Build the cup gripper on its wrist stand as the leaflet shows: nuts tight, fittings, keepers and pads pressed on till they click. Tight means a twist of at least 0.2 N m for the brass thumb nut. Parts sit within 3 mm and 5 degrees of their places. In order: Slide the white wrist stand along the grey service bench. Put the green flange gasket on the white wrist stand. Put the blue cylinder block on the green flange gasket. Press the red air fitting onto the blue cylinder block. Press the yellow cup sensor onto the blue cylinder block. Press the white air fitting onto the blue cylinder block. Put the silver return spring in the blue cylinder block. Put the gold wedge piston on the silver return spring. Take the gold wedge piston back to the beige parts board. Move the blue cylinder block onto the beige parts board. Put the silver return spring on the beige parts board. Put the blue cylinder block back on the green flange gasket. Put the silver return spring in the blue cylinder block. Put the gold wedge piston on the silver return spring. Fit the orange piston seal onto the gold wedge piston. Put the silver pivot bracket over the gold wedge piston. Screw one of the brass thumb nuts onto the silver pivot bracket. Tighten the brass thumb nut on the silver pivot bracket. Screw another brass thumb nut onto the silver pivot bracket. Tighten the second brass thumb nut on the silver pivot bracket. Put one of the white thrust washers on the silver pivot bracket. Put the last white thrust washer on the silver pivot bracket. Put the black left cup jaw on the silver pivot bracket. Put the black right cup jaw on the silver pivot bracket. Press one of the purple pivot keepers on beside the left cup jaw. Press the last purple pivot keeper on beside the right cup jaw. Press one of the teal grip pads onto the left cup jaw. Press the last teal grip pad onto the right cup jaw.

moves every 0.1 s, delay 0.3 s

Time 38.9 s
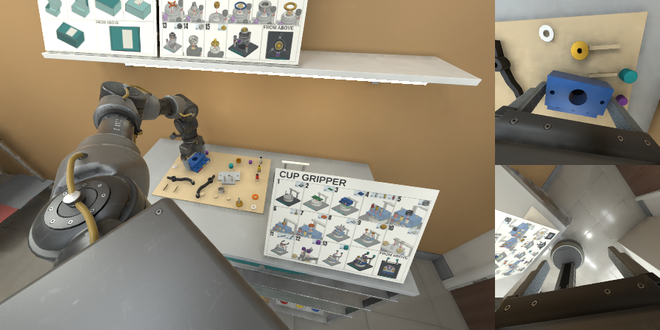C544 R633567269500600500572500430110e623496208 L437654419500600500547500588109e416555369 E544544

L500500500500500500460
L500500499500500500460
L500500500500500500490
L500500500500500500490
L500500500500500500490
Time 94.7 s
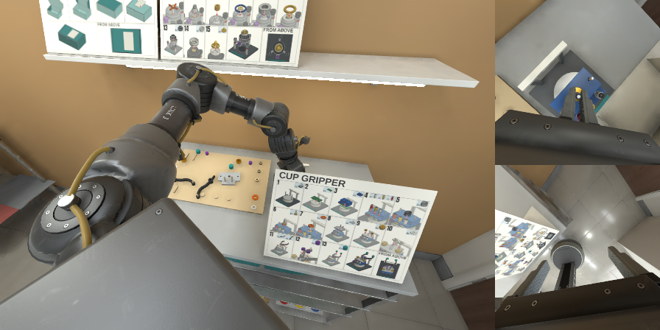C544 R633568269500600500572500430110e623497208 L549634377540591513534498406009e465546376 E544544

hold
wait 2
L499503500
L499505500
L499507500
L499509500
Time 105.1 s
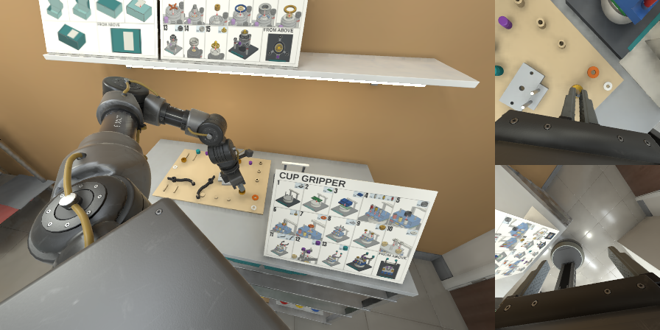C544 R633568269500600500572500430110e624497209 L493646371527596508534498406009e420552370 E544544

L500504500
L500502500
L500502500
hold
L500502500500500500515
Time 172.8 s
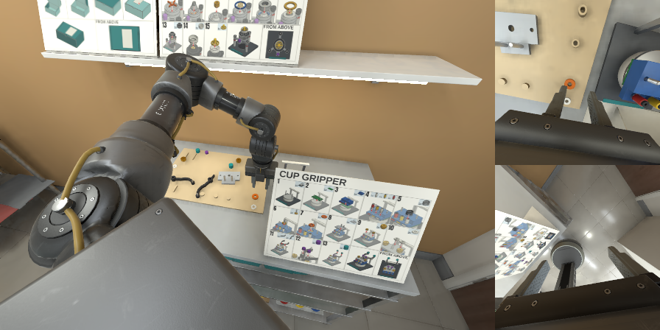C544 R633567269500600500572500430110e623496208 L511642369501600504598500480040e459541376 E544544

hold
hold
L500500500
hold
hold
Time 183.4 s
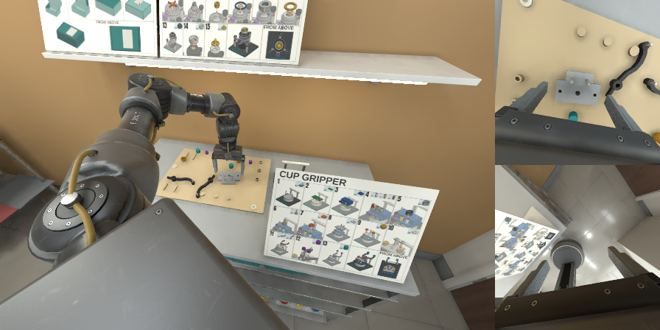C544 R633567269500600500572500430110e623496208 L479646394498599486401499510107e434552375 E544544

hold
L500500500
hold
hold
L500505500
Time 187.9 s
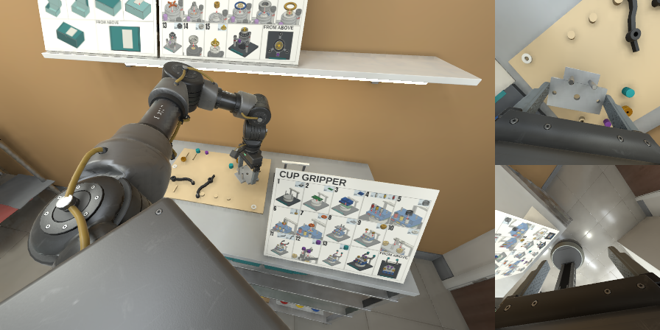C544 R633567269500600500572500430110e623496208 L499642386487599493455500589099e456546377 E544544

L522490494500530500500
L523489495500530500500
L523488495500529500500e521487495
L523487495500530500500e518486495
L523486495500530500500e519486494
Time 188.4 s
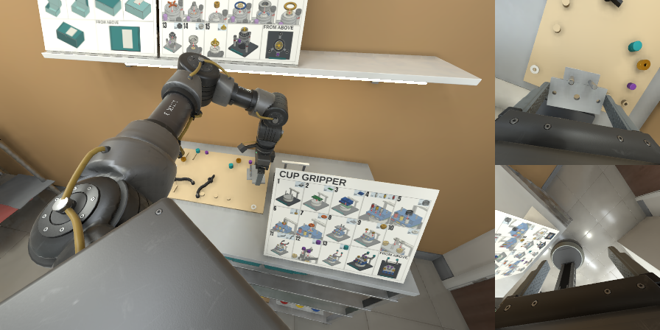C544 R633567269500600500572500430110e623496208 L512637383485599502513500599099e469540375 E544544

L523485495500530500500e517486494
L524483496500530500500e516484493
L524483496500530500500
L525485496500530499500
L524488496500530499500
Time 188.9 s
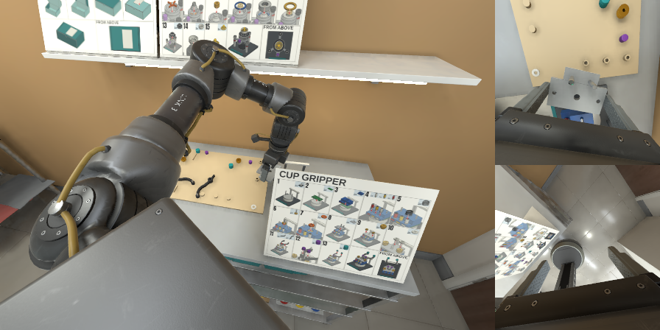C544 R633567269500600500572500430110e623496208 L522631381487599508557501582099e477534373 E544544

L524492497500530500500
L523495498500530500500
L524499498500530500500e515494493
L524500498500529500500
L523500497500528499500
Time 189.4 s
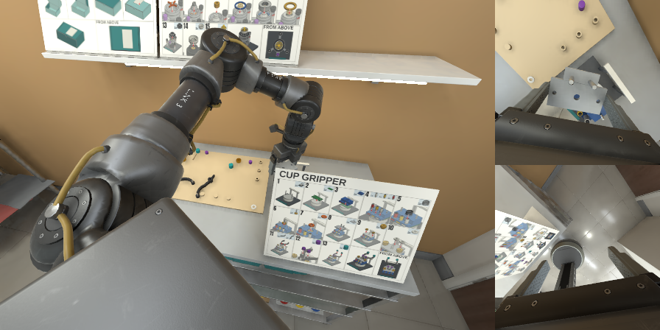C544 R633567269500600500572500430110e623496209 L535624379494599513591500541099e484529369 E544544

L521500497500526499500
L515501498501521499500
L509502499501514500500
L505504499500507500500
L503505499
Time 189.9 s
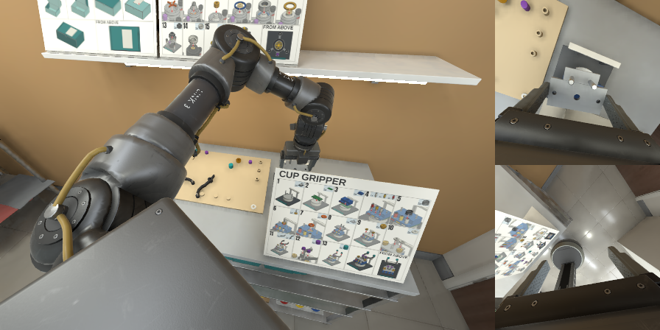C544 R633567269500600500572500430110e623496209 L547625378501599515599500490099e491527366 E544544

hold
L500501500500500500500
hold
hold
hold
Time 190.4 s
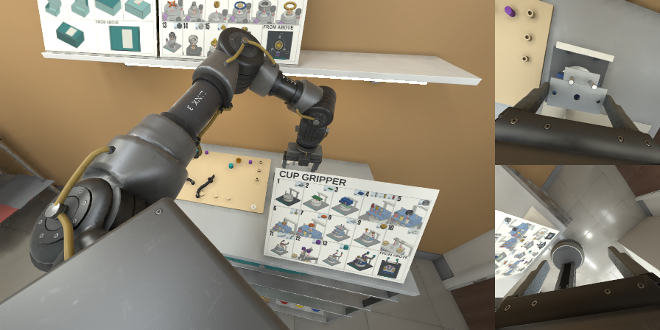C544 R633567269500600500572500430110e623496208 L548627378502599515599500484099e493528366 E544544

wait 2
L500500500500500499500
L500502500
L500504500
L500504500e498508503
L500504500e499510503
L500504500
L500505499
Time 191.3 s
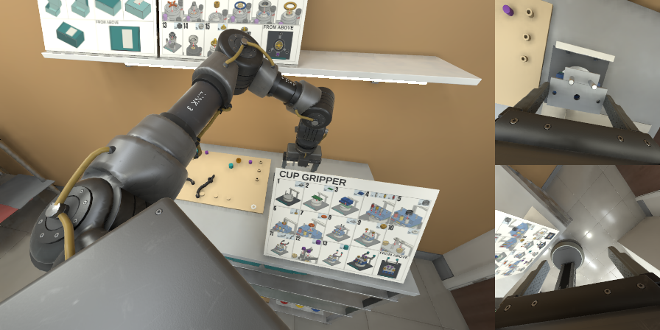C544 R633567269500600500572500430110e623496208 L548628378503599514599499484099e492529366 E544544

L500505499
L500505500
L500504500
L500504500
L500505500
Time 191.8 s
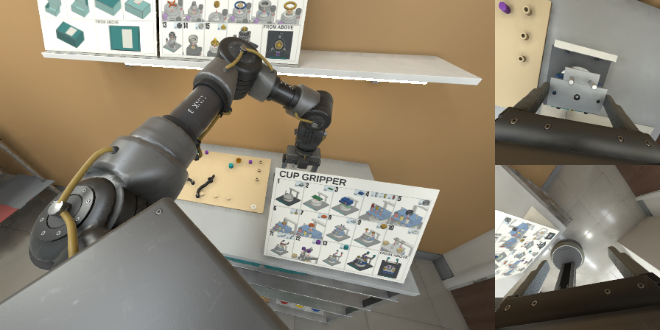C544 R633567269500600500572500430110e623496208 L548631378503599514599499484099e492533367 E544544

L500505500
L500504500
L500504499
L499504499
L499505500
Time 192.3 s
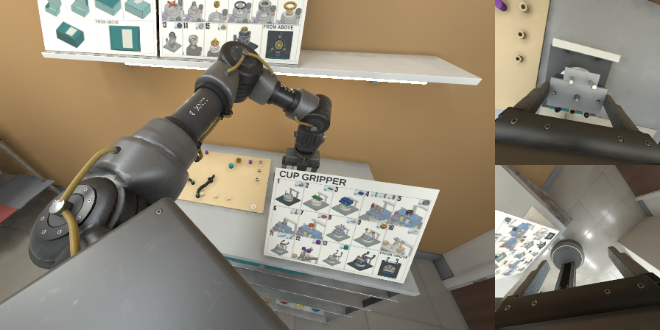C544 R633567269500600500572500430110e623496208 L548633378503599514599499483099e493535367 E544544

L500505500
L500506500
hold
L500506500499500500514
L500502501500500500510
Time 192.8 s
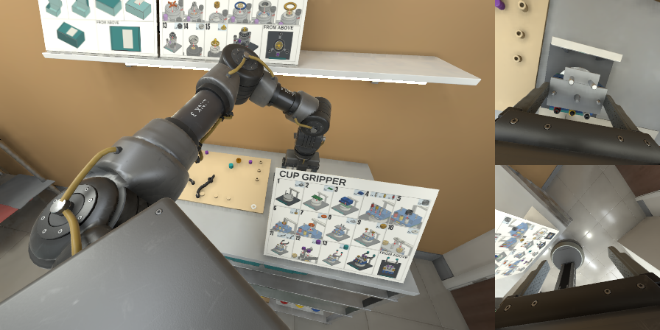C544 R633567269500600500572500430110e623496209 L549634378503599515599499483099e493536368 E544544

L500500500500500500500
hold
hold
hold
hold
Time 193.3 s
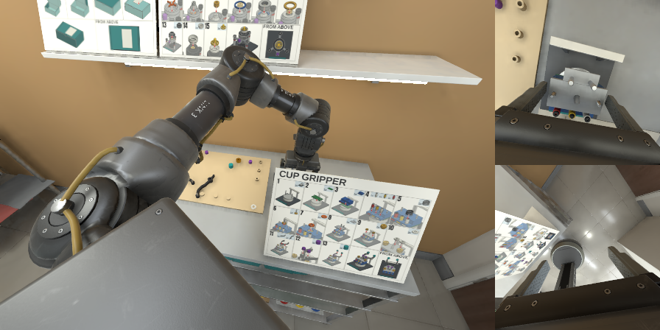C544 R633567269500600500572500430110e623496209 L548636378503599515599500483109e493536367 E544544

hold
L499490500
L498479500
L492472500
L483474502499499500500
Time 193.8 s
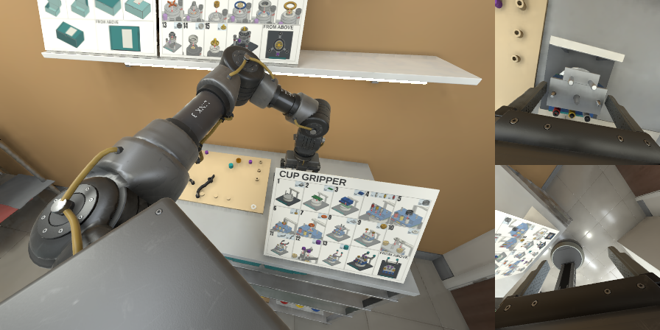C544 R633567269500600500572500430110e623496208 L548636378503599514599500483109e493536367 E544544

L467480505499498500500
L454487507498498501500
L449496508498498501500
L449505509498498500500e455499509
L451517509498497500500e455512510
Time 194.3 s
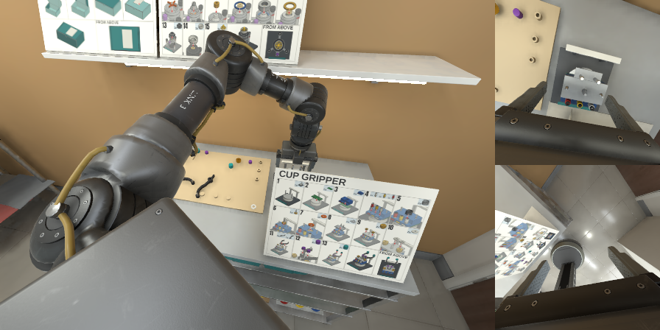C544 R633567269500600500572500430110e622496209 L541625379503599514599499485109e484529370 E544544

L451524510499497501460e454524510
L449526512499497501460e454524507
L448523513498498500460e451522503
L446517515498498500460e447522500
L444512516498497501460
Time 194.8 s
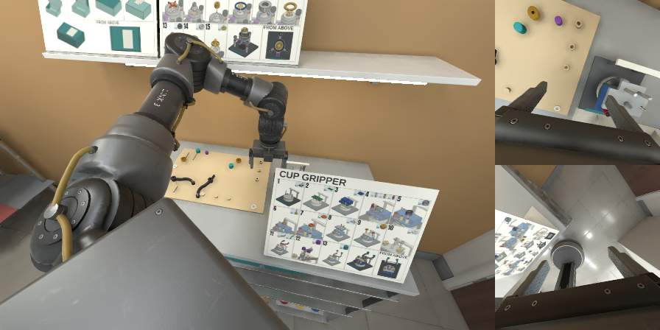C544 R633567269500600500572500430110e623496209 L516629384502599511599499489109e461533375 E544544

L444508517498497500463
L444508517498497500500
L445508519499497500500
L445508521499497501500
L445508522498497501500
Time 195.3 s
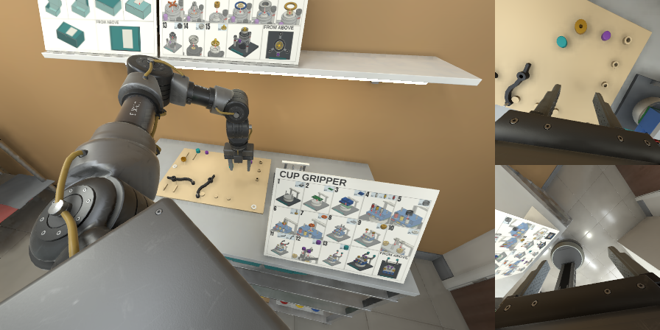C544 R633567269500600500572500430110e623496208 L486638392501600507600499494047e430543373 E544544

L446508523498497500500
L447508523499497500500
L447507524499497501500
L447507525498497501500
L448508527
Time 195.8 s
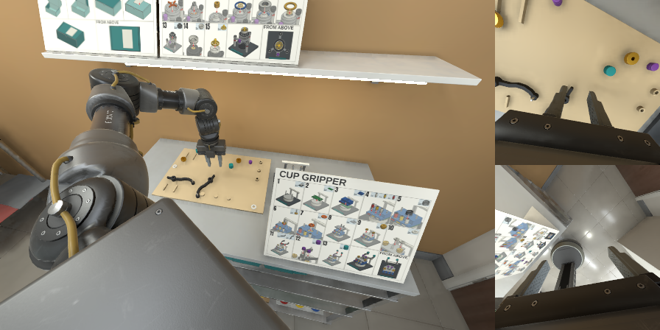C544 R633567269500600500572500430110e623496208 L461642402501600504600499498038e415547368 E544544

L449508528499498500500
L451508527499497500500
L459506523499497500500
L468504518
L481502512500499501500e509509506
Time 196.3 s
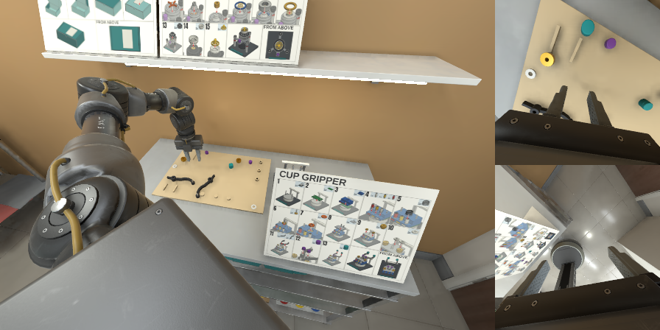C544 R633567269500600500572500430110e623496208 L431646417500600501600499503038e410551366 E544544

L489502507
L496501503
hold
hold
hold
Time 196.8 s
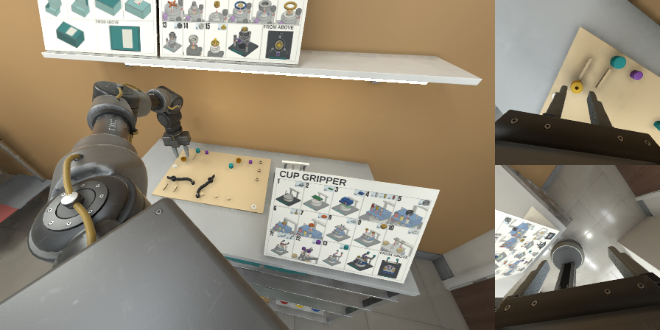C544 R633567269500600500572500430110e623496208 L419648424500600500600500506038e414554368 E544544

L500508500
L500516500
L500517499
L500511500
L500505500
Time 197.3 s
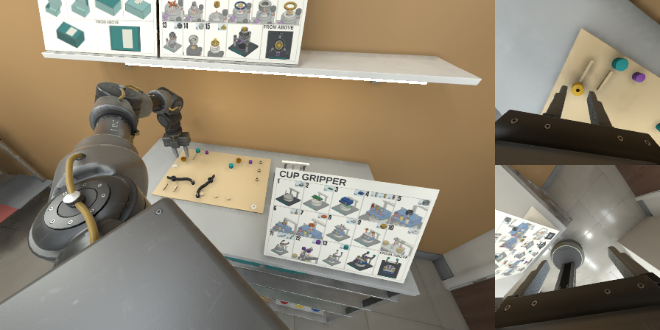C544 R633567269500600500572500430110e623496209 L419651425500600500600500506038e415556368 E544544

hold
hold
L500500500500500500462
hold
L500500500
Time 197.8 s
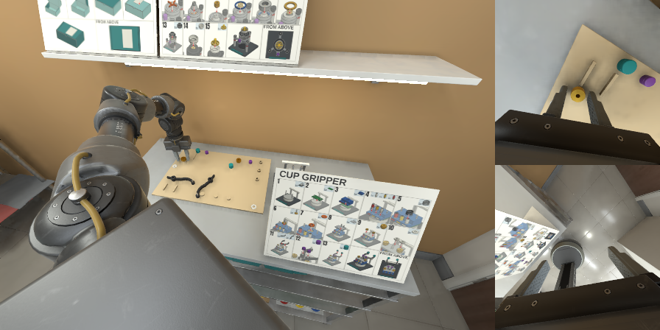C544 R633567269500600500572500430110e623496209 L419654425500600500600500506038e416557368 E544544

hold
hold
hold
hold
hold
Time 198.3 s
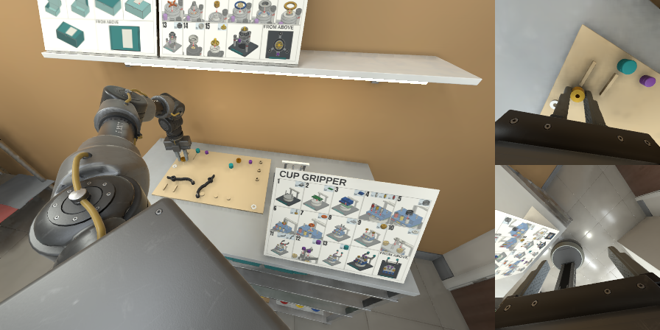C544 R633567269500600500572500430110e623496208 L419654425500600500600500506024e416558369 E544544

L501490499
L504481496500499500500
L510480487500493500500
L517485478500486500500
L529490469500479500500
L539493464499475500500
L546494465499473499500
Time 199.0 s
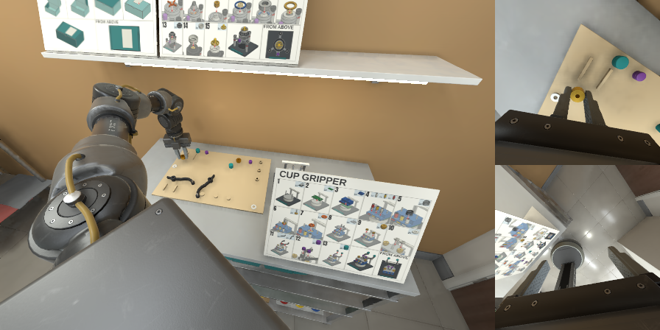C544 R633567269500600500572500430110e623496208 L421649422500600500600500510024e412554367 E544544

L550494468499472499500
L553495471499472500500
L555495474499472500500
L555495477500473500500e525496515
L556495479500472499500e529495516
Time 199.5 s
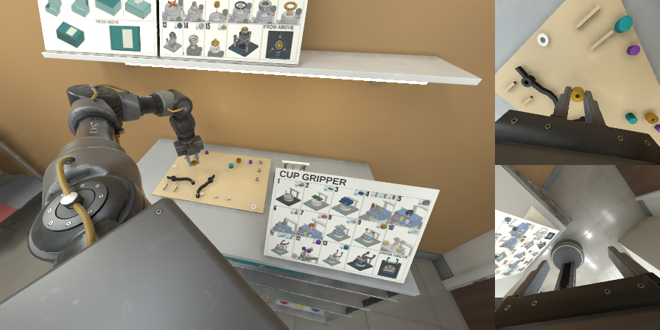C544 R633567269500600500572500430110e623496209 L443644405500600501584500555024e406553364 E544544

L557494480499472499500e534496517
L557494481499472500500e540498517
L558494483499472500500e544494517
L558495484500472500500e548490515
L558495485500472500500e553488512
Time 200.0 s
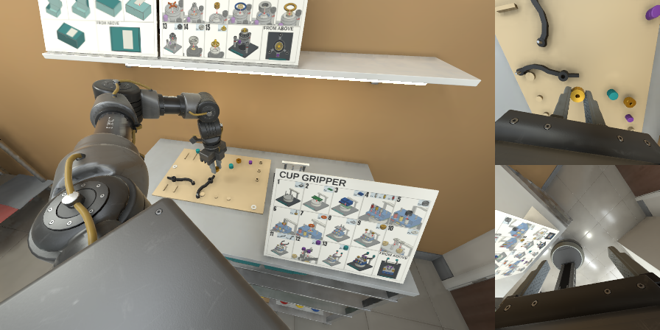C544 R633567269500600500572500430110e623496208 L468643394500600500553500585024e418552370 E544544

L557493486500472500500e553490509
L557491487500472500500e554487506
L557488488500472500500e553486503
L555482489500474499500e551484499
L553477490500475499500e547482496
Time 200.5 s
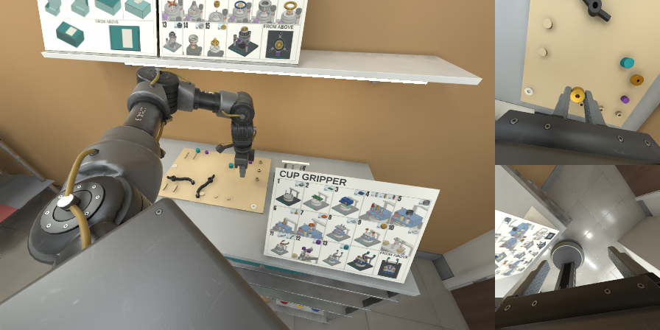C544 R633567269500600500572500430110e623496208 L498639386499600500506500600024e443547376 E544544

L552476490500475499500e547481493
L549480491500477500500e547480490
L539488493500481500500e539486490
L528494495500486500500
L514501497500492500500
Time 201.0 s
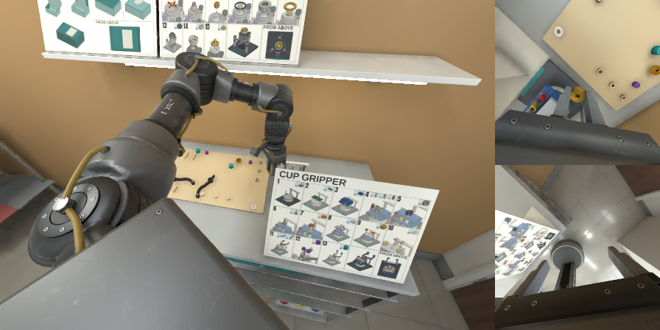C544 R633567269500600500572500430110e623496209 L528630380500600500457500590024e474537374 E544544

L506503499
hold
L500501500
hold
hold
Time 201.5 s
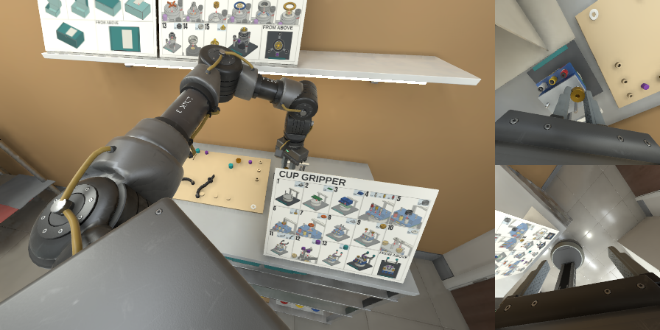C544 R633567269500600500572500430110e623496209 L538628378500600500442500581024e481536372 E544544

hold
hold
hold
L500500500
L500502500
